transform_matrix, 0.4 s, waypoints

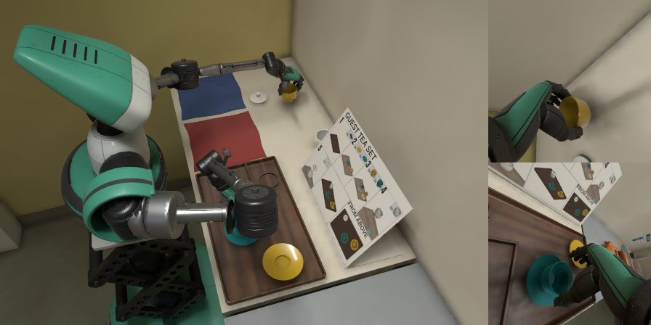R 321 -104 91, -14 -20 -97, 84 -54 -1, 90, tips 15 -6 124, 21 99 126, 4 99 125, -13 99 122, -28 100 105. L 676 477 69, -4 26 -97, -99 -13 0, 66, tips 16 -8 125, 21 -88 126, 4 -90 125, -13 -86 122, -27 -86 109. Base. Camera 193 -795 1142, 13 65 -75, 96 -26 -5
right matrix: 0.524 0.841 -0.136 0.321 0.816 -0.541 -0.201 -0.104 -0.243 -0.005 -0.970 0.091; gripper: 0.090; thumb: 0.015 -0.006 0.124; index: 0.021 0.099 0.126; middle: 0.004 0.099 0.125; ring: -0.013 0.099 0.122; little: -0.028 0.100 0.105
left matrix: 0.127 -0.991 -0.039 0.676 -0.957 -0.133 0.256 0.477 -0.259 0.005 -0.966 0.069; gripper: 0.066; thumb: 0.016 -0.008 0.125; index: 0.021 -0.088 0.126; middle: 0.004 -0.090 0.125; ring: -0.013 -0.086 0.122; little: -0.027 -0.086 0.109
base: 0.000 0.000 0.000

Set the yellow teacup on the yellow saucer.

right matrix: 0.387 0.919 -0.077 0.378 0.907 -0.395 -0.149 -0.177 -0.167 -0.013 -0.986 0.119; index: 0.021 0.100 0.126
left matrix: -0.154 -0.987 0.040 0.644 -0.953 0.159 0.259 0.392 -0.262 0.002 -0.965 0.077; gripper: 0.052; thumb: 0.015 -0.019 0.124; index: 0.021 -0.082 0.126; middle: 0.004 -0.083 0.125; ring: -0.013 -0.083 0.121
